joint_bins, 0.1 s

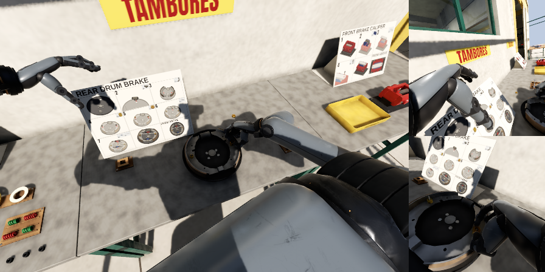R joints -32 54 4 121 68 -41 10, 406 -353 75, -1 42 -91, 100 4 1, 6, tips 17 29 108, 25 59 109, 6 44 66, -13 42 58. L joints 53 48 -33 90 110 -53 -13, 639 36 369, -12 -62 -78, -60 67 -44, 96, tips 17 13 122, 29 -106 123, 6 -107 125, -18 -107 121. Torso joints 777. Camera 113 -39 682, 51 -31 -81, -52 -85 0

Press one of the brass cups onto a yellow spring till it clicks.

128 128 128 128 128 128 128 21 128 127 128 128 129 128 128 128 128 128 128 128 128 128 128 128 128 128 128 255 128 128 128 128 128 128 128 128 128 128 128 128 128
